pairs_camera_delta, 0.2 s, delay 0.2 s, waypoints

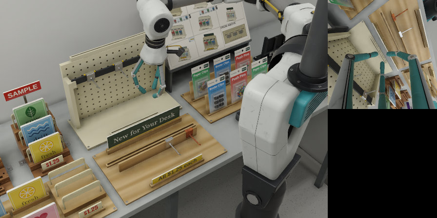R -43 -62 1340, -8 67 74, -43 64 -63, 30, tips 0 -22 200, 19 11 200, -19 11 199. Base. Camera 1048, 0 -75 -66

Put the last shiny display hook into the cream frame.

position x=+37 y=+65 z=+0 rotation rx=-1.2 ry=+1.9 rz=+0.5 grip=+1 thumb thumb_x=+0 thumb_y=+0 thumb_z=+0 index index_x=+0 index_y=+0 index_z=+0 middle middle_x=+1 middle_y=-1 middle_z=+0 | base forward=+0 left=+0 turn_left=+0.0
